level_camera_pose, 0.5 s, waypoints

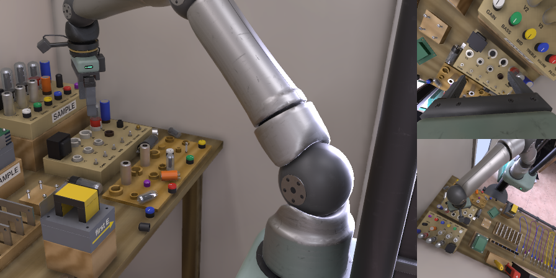R -275 497 1185, -1 100 1, -37 -1 93, 96. Camera 660, 1 44 90, 100 -3 0
R431624546499600501463499593096

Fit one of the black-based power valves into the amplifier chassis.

R434631516500600500410500544096
